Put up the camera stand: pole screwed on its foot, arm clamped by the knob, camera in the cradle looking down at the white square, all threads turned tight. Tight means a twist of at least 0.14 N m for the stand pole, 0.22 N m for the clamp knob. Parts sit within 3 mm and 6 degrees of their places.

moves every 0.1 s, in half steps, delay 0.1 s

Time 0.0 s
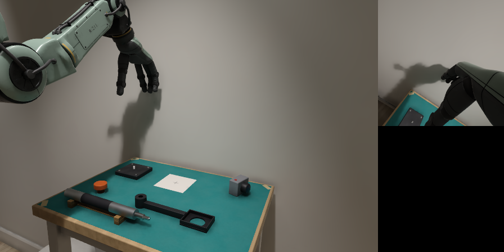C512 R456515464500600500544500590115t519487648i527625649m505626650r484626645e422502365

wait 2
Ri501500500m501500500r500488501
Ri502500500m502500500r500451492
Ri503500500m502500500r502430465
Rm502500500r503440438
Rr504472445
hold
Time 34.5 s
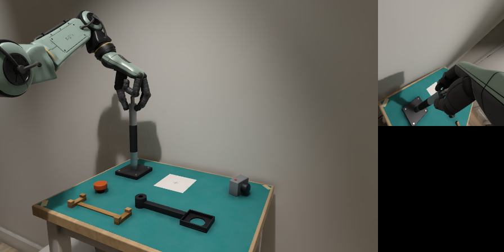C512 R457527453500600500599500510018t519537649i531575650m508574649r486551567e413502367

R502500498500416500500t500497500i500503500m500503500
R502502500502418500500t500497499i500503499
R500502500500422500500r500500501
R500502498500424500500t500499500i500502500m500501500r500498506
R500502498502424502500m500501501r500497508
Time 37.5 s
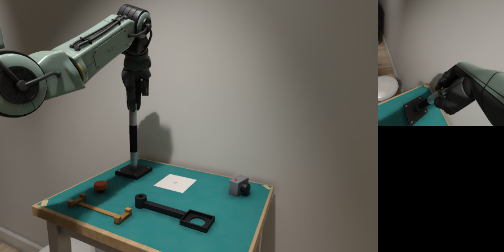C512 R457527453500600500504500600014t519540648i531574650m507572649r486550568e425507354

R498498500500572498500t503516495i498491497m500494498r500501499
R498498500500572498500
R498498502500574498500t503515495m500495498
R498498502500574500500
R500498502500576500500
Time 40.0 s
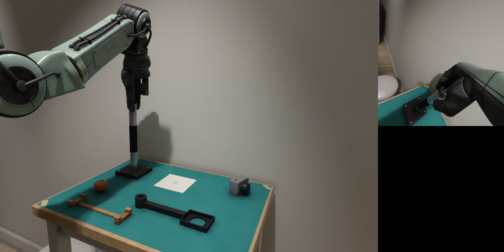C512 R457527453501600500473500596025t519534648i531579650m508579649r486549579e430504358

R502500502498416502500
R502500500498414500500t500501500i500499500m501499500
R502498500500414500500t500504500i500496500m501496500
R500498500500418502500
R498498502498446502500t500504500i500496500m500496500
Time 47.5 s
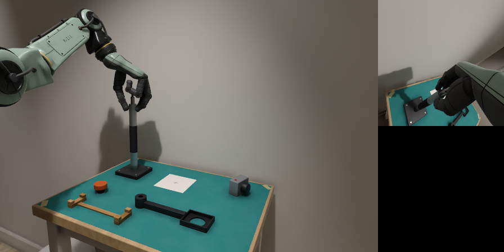C512 R457527453500600500594500534020t519537648i531577650m508574649r486552567e414505362

R502502502500422500500
R502502500500422500500t500499500m500502500r500499503
R502500498502424500500t500498500m500502500r500497507
R502500498502426502500
R500500500500426502500r500499506
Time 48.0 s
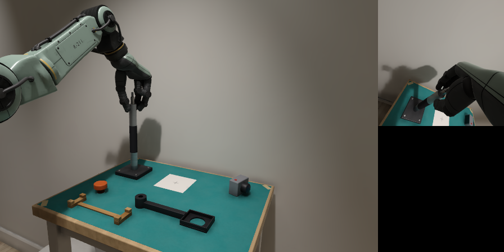C512 R457527453500600500546500589024t519535648i531578650m508578649r486549573e419509353

R500500502500426502500r500500505
R502500502500428502500r500500505
R502500500500426502500
R502500500500422502500
R502500500500420502500t501499500
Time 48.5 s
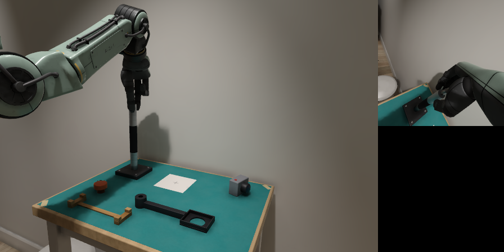C512 R457527453501600500477500597024t519535648i531578650m508578649r486549579e429504357

R502500502500420502500
R502500502500418502500t501499500
R500500500498418502500t500503500i500497500m500497500
R500498500498418500500i500496500m500496500
R500498502500432502500m500496500
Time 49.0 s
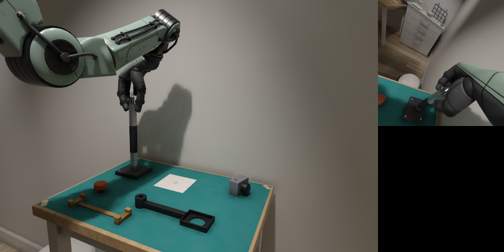C512 R458527453501600500415500552021t520536648i531576650m508576650r486549579e441491371

R500498502500466502500t500502501i499496500m500496500
R500498498498508500500t500502501i499501500
R500500496498550500500t500503500
R500500496500576500500t501504499i500497499m500498499
R500500496500582500500t502513496i499491498m500493497r500500497
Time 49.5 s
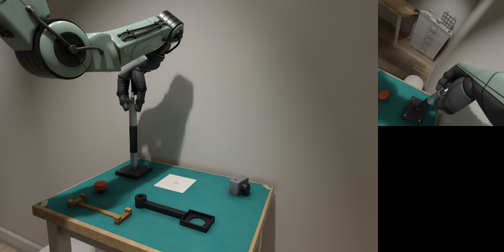C512 R458527453500600500425500567018t519538649i531576650m508574650r486549579e439495368

R498500498500584500500t503521493i498487497m500488495
R498500500500584500500r500500496
R500500498502582500500t502519494r500500497
R500500498502578498500t502518494i499490497m499490496r500500497
R498500498500576498500t502516495i499491497m499491496r500500497
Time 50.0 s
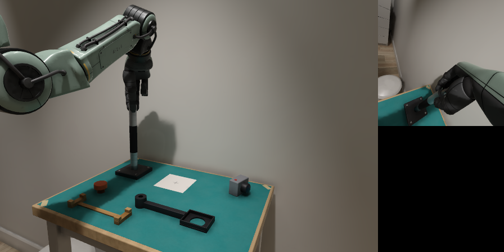C512 R457527453499600500494500600014t519539648i531574650m508573650r486549574e427506355

R498500500500576498500t502514496i499492498r500501497
R498500500500574498500t502512497i498493498m499492497r500501497
R498500500500574500500t502511497r500501497
R500500500500574500500t502510497i499494498m500493497r500501497
R500500500498574498500m500494497r500501497
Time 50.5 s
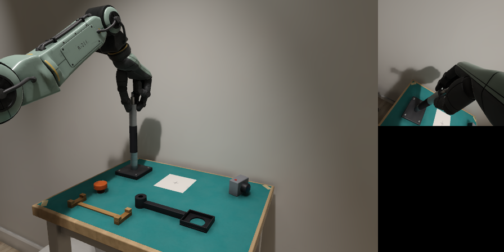C512 R457527453499600501561500579015t520539648i531574650m508572650r486550569e417509353

R498500500498574498500t501509497i499495498r500501498
R498500500500576500500t501507498i499496499m500496498
R498500500500578500500t500502500i500499500m500499500r500500501
R500500502498578500500t500500501i500501500m500501500
R500500500498532500500t500499500
